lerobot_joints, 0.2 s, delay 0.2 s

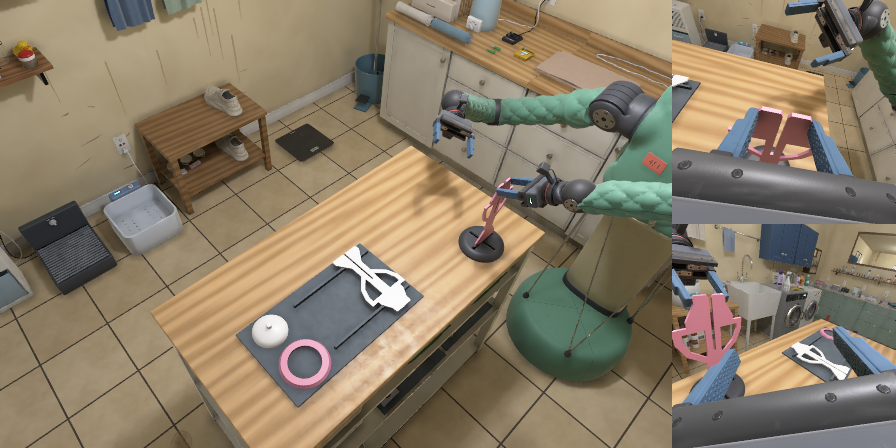R joints -18 53 40 130 109 -46 125, 581 -480 1169, 74 67 -9, 64 -66 40, 110. L joints 126 15 -122 119 -59 -4 -7, 586 -266 1162, 5 -88 -48, -100 -6 0, 59. Torso joints 675. Base. Camera 1595 181 2124, -42 -51 -75, -78 63 1
{"right_j1.pos": -17.6, "right_j2.pos": 53.0, "right_j3.pos": 39.6, "right_j4.pos": 129.6, "right_j5.pos": 108.7, "right_j6.pos": -46.5, "right_j7.pos": 124.6, "right_grip.pos": 100, "left_j1.pos": 126.1, "left_j2.pos": 14.6, "left_j3.pos": -121.9, "left_j4.pos": 118.9, "left_j5.pos": -58.7, "left_j6.pos": -4.3, "left_j7.pos": -7.0, "left_grip.pos": 54, "t1.pos": 674.7, "forward.pos": 0.0, "left.pos": 0.0, "turn_left.pos": 0.0}

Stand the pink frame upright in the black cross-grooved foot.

{"right_j1.pos": -17.7, "right_j2.pos": 53.0, "right_j3.pos": 39.6, "right_j4.pos": 129.7, "right_j5.pos": 108.6, "right_j6.pos": -46.4, "right_j7.pos": 124.7, "right_grip.pos": 100, "left_j1.pos": 125.7, "left_j2.pos": 13.2, "left_j3.pos": -124.1, "left_j4.pos": 119.1, "left_j5.pos": -58.3, "left_j6.pos": -7.1, "left_j7.pos": -8.0, "left_grip.pos": 45, "t1.pos": 674.7, "forward.pos": -0.1, "left.pos": 0.1, "turn_left.pos": 0.0}
